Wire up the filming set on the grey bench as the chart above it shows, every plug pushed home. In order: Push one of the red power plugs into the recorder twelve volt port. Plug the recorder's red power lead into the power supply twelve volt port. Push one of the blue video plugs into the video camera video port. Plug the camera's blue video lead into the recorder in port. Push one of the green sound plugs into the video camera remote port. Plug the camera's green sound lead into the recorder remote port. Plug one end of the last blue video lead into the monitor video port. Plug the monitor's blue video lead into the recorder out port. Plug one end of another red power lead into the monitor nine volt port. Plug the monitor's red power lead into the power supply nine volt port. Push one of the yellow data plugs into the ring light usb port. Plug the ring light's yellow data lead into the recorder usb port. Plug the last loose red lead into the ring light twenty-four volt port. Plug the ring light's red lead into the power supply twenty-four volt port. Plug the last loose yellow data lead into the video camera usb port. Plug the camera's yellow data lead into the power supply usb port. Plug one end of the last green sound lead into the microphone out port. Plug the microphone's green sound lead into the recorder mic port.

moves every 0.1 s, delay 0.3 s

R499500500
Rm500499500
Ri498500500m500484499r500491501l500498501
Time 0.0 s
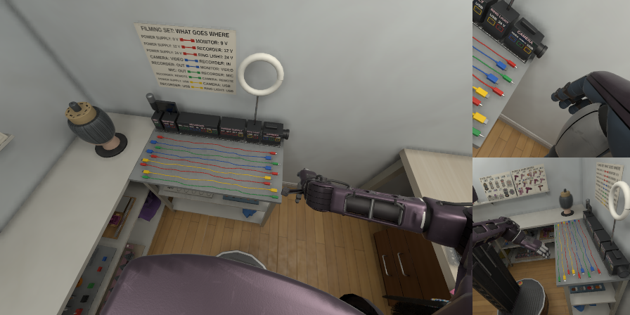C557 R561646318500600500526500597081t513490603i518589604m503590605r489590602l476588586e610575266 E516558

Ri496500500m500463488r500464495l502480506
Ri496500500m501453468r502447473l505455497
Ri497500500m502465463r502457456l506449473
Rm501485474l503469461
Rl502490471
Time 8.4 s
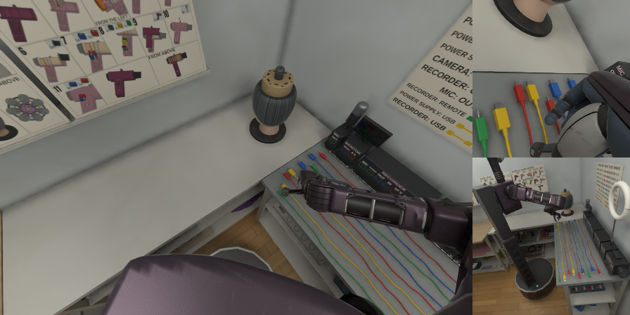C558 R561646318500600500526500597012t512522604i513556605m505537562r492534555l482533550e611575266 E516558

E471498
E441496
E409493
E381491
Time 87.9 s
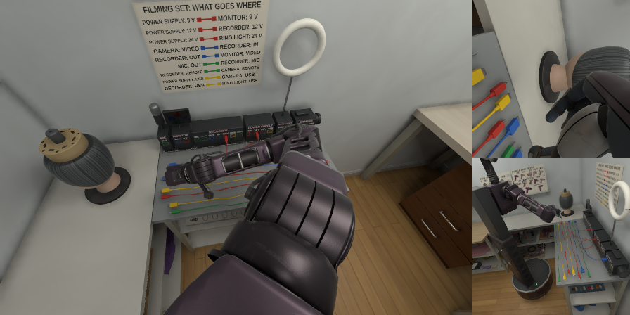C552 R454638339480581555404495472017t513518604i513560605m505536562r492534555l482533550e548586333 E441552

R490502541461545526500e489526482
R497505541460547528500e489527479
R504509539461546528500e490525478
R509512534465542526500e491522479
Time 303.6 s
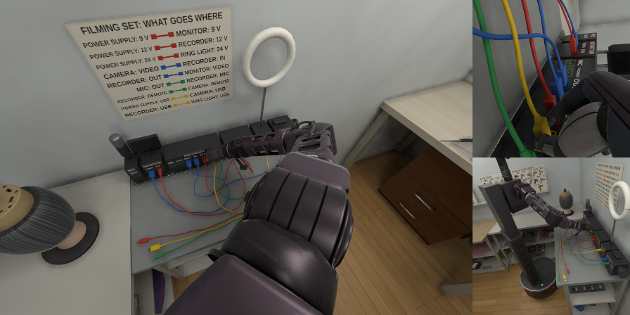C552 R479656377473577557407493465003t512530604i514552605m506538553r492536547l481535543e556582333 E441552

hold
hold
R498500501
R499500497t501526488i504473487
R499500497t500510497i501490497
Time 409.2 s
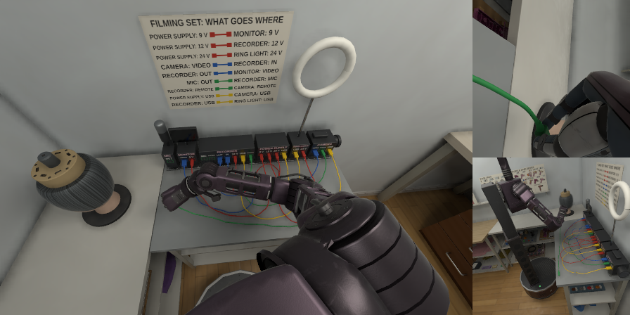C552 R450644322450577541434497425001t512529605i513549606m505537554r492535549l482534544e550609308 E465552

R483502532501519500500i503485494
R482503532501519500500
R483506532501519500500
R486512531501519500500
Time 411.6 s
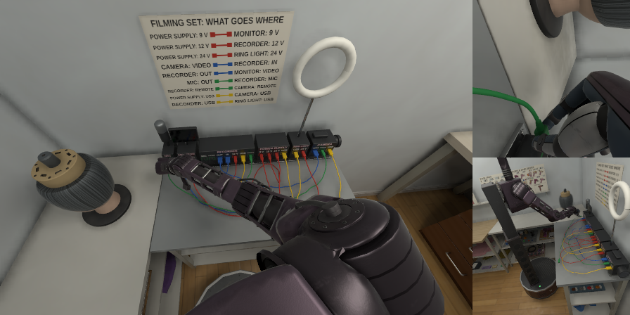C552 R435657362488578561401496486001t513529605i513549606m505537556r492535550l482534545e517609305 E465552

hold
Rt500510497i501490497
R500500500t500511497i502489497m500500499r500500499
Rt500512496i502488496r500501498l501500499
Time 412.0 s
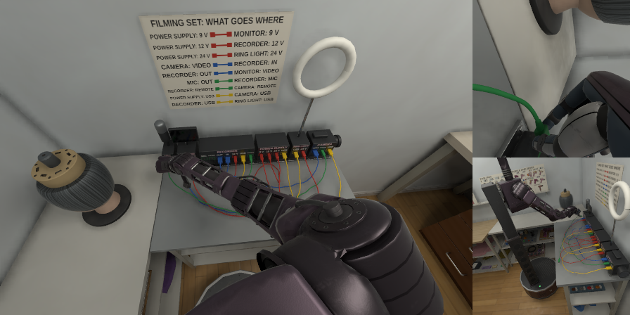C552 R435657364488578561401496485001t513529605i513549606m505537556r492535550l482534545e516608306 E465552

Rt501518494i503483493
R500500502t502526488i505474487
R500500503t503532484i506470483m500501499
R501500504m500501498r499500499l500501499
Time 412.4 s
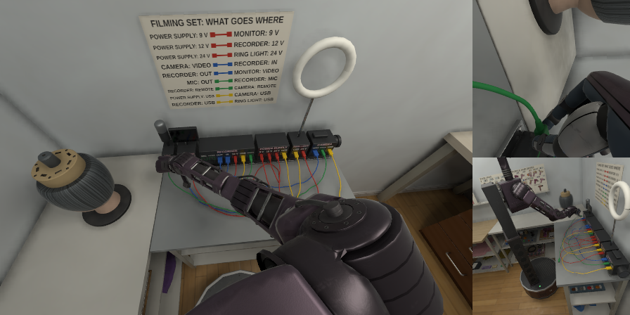C552 R435657364488578561401496485001t513529605i514549606m505537555r492535549l482534545e516607306 E465552

R501500504
R500500505t503531485
R500500505
R500499504
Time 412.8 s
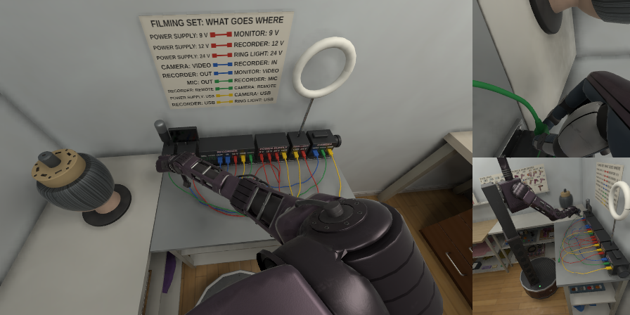C552 R435657365488578561401496485000t513530605i514548606m505538554r492536548l482534544e516607307 E465552

R500499505
R500500506
R500500506
R501500506
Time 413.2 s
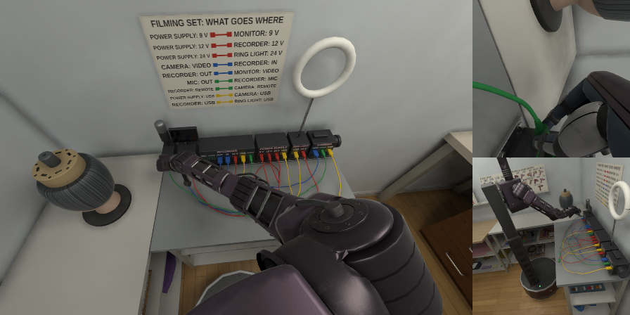C552 R435657365488579561401496485000t513530605i514548606m505538553r491536548l482535543e515606307 E465552

R501500507
R501500508
R500500509
R500500510
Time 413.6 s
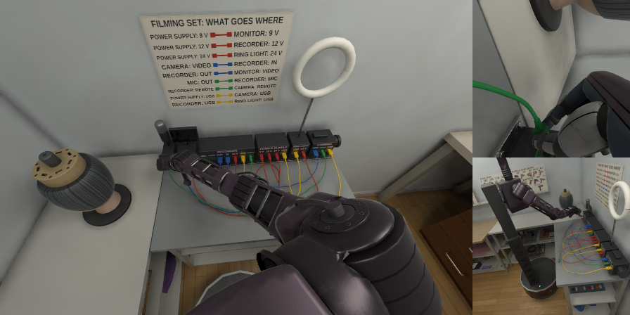C552 R435657366487579560401496485000t514530605i514548606m505538553r491536548l482535543e515606308 E465552

R501500510t500530485m500500499
hold
hold
R500500502
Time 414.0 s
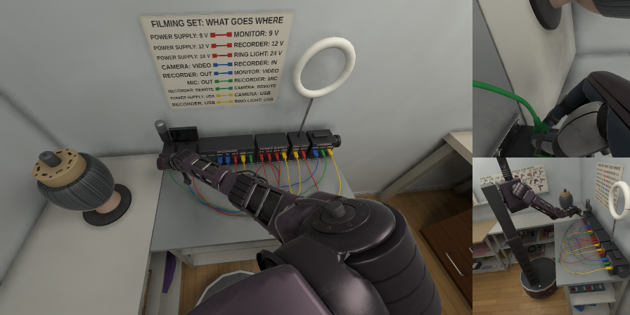C552 R434657367487579560401495485000t515530605i514548606m505538553r491536548l482535543e514605310 E465552

R499500498t499523490i504476488
R499500498t499508497i501491497
Rt501499500i500501500
Rt501497500i500503500
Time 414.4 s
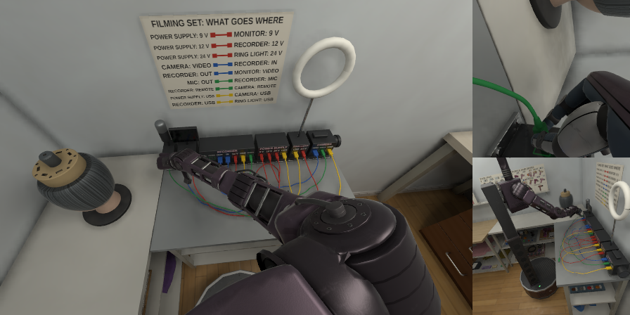C552 R434657368487579561401496485000t515530605i514548606m505538552r491536548l482535543e514605309 E465552

Rt501496500i500505500
Rt499494499i499506499m500499504r500500501l500499501
Rt498496499i499504499r500498505l500498504
R499499498t498498500m500499506l500499503
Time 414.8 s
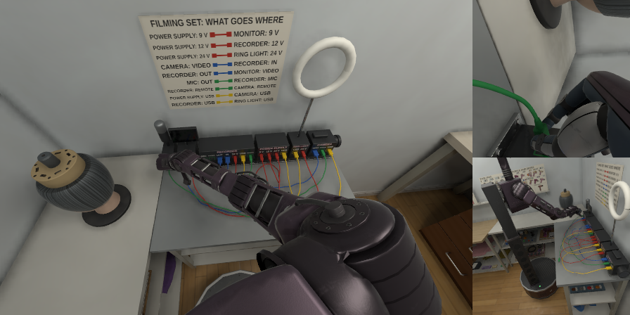C552 R434657367488578561401496486004t515528605i514550606m505538552r491536548l482535543e515605308 E465552

R499498497t499500500i500499500m500500504r500499502
R500494496i500499500m500501503r500500502l500500501
R501488492m500500502l500500502
R502481485m500500502
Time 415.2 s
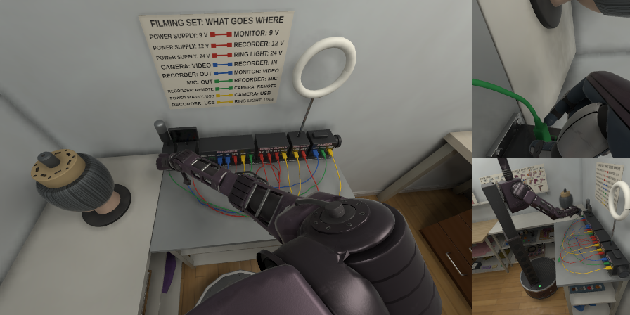C552 R434657367488578561401496486011t513523604i513556605m506537557r491534551l482533546e514605308 E465552

R505475478t500499500i500501500r500500502
R517475475m500500502l501500501
R531478475r500500502
R541482476e544514487
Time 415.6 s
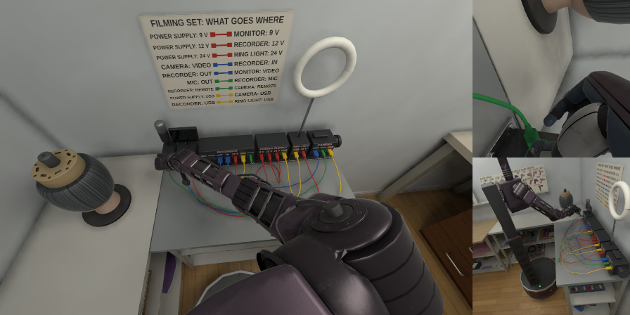C552 R435652363488578561401496485010t513523604i513555605m506537560r491534553l481534548e518608306 E465552

R545485477l500500501e546511487
R546487479e547506488
R547487479e549501488
R547486479l500499500e549497488
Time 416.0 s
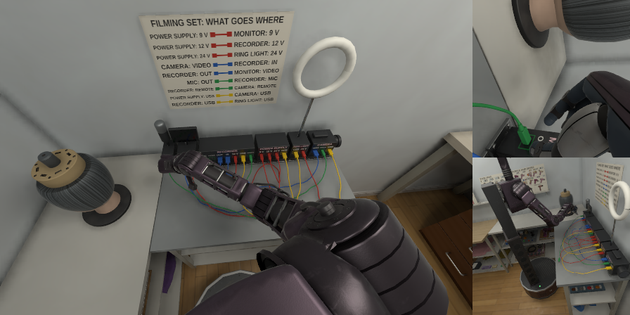C552 R444644355487578561401496486011t513523604i513556605m506537562r491534555l482534549e533614301 E465552

R546486479e548494488
R547486479e550490487
R547487479e550486487
R546487479e550481486
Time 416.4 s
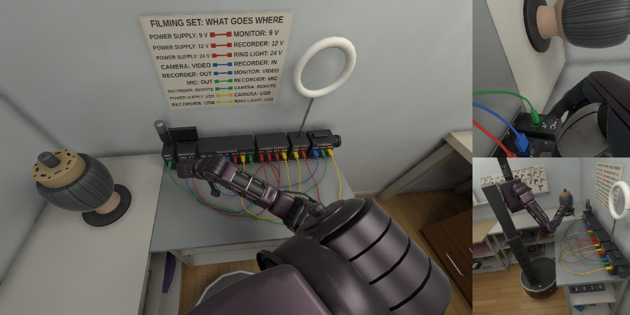C552 R466637345487578561401495485011t513523604i513556605m506537562r491534556l482533550e553615297 E465552

R545487479e550476485
R538489483e542476486
R528492487e532479488
R515495493e518487493
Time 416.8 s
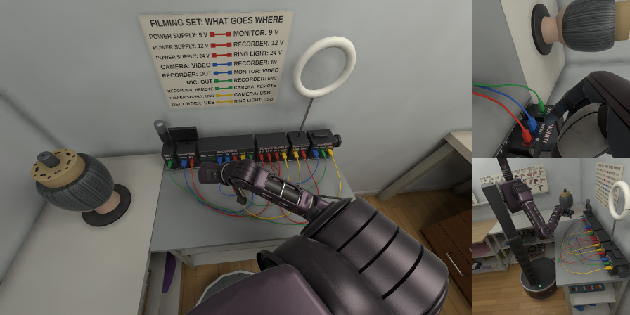C552 R483632338487578561401495485011t513523604i513556605m506537562r491534556l482533550e574609291 E465552

Re507495498
hold
hold
hold
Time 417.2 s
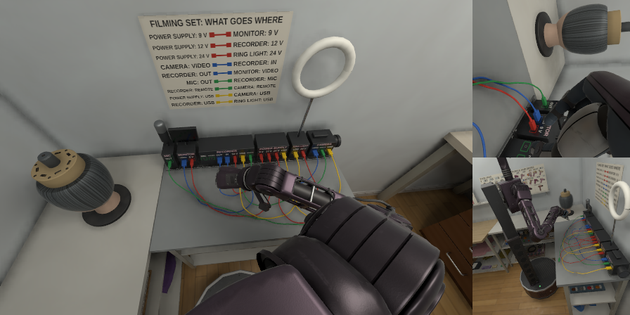C552 R498627332487578561401495485011t513523604i513556605m506537562r491534556l482533550e587601287 E465552

hold
hold
R502503500499503500500
R510509500496510499500
R521517500493520499500e501507476
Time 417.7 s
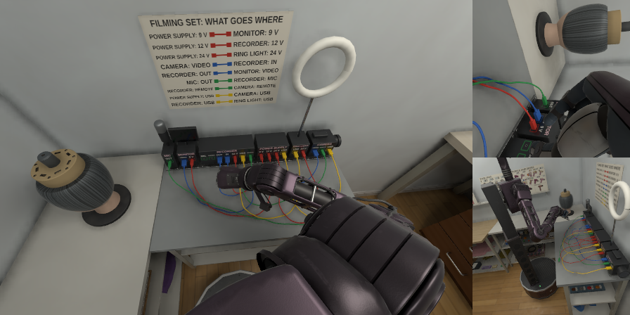C552 R498627332487578561401496485011t513523604i513556605m506537562r491534556l482533550e587601287 E465552

R534524499492530499500e502509464
R550530496491540498500e501510451
R567533490491550497500e500508440
R580530482493556496500e498502434
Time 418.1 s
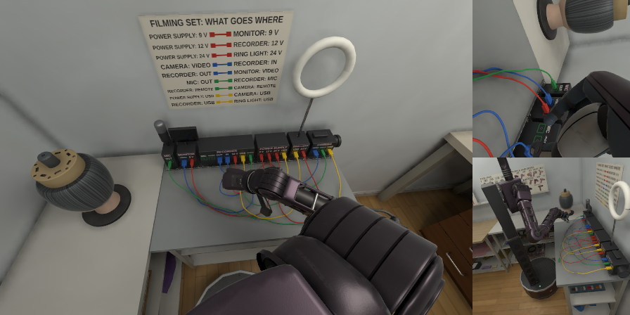C552 R503631332497582558400496500011t513523604i513556605m506537562r491534556l482533550e587603281 E465552

R589524473497558494500e496496431
R592515464502557491500e495489433
R586505460506551489500e494485441
R574497461509543489500e493484451
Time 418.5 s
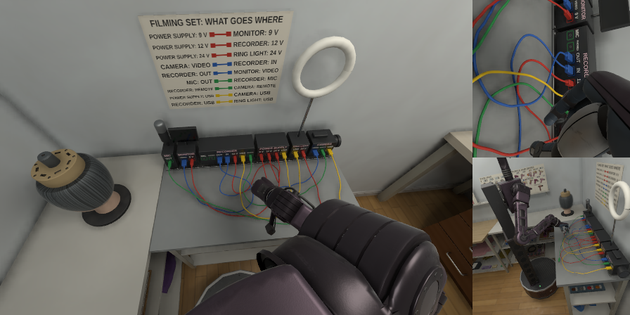C552 R531644328532588537422502562011t513523604i513556605m506537562r491534556l482533550e588606258 E465552

R556493468508532490500e493487464
R533493479506519492500e495492479
R514496491e497497491
Re498501498
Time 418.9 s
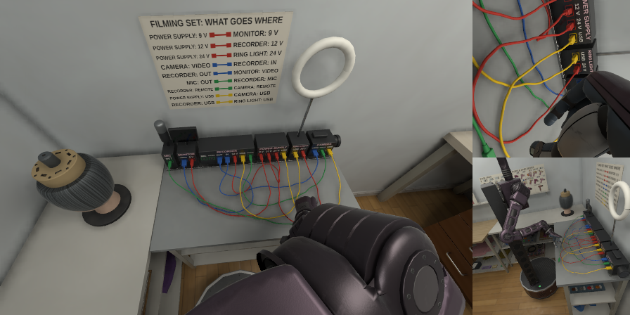C552 R570647311560580506489501599011t513523604i513556605m506537562r491534556l482533550e587600234 E465552

R499500500500501499500
hold
hold
hold
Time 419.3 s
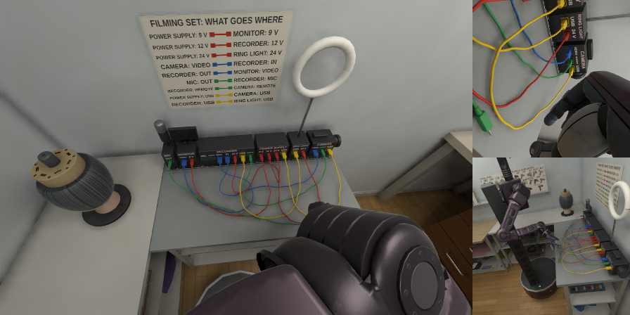C552 R577645307564577502500497600011t513523604i513556605m506537562r491534556l482533550e586597228 E465552

hold
R498500501
hold
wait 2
R500511503t500502500i500498500l501500500
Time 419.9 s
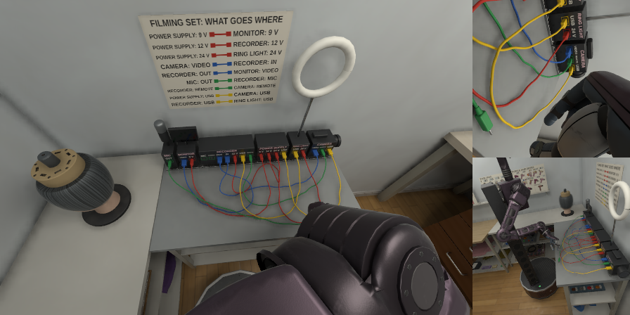C552 R577645307564577502501497600011t513523604i513556605m506537562r491534556l482533550e585598228 E465552

R502523506t500507498i501493498m500500498r500500498l501500499
R504535508t500502500i500498500m499500500r501500500l501500500
R505540508500501500500t500505499i500495499m500500499r500500499l500500499e494511511
R503536505t500499500i500501500m500500501r500500501l500500501
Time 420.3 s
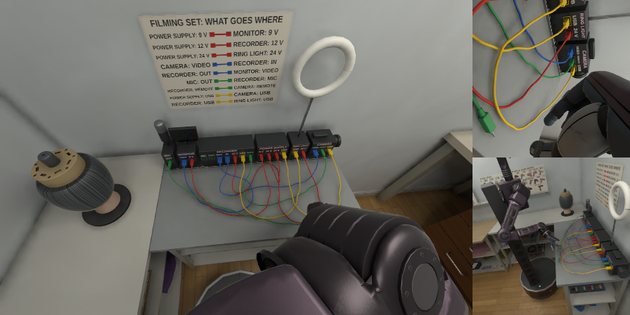C552 R577647308564576502501497600011t513523604i513556605m506537562r491534556l482533550e585599229 E465552

R500529503t499497501i499503501m500500501
R499521501
R499514500t500502501i500498501
R499508500t500505500i501494500
